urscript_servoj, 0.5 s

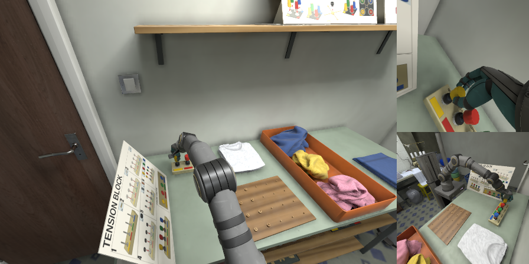R joints -9 46 -9 70 28 28 -29, 675 72 892, 6 2 -100, 97 24 6, 20, tips 11 23 104, 21 55 106, 5 57 105. Torso joints 490. Base. Camera 25 135 1482, 80 -22 -56, -27 -96 0
servoj([-0.1591, 0.7945, -0.1594, 1.2130, 0.4859, 0.4806, -0.5146])
rq_move(191)
set_thumb([0.011, 0.023, 0.104])
set_index([0.021, 0.055, 0.106])
set_middle([0.005, 0.057, 0.105])
set_torso([0.490])
set_base([0.000, 0.000, 0.0000])

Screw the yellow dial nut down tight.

servoj([-0.6959, 1.0922, -0.9427, 1.0208, 0.3238, 0.7951, 0.8036])
rq_move(238)
set_thumb([0.015, 0.038, 0.100])
set_index([0.019, 0.046, 0.103])
set_middle([0.005, 0.050, 0.102])
set_base([0.000, 0.000, -0.0001])
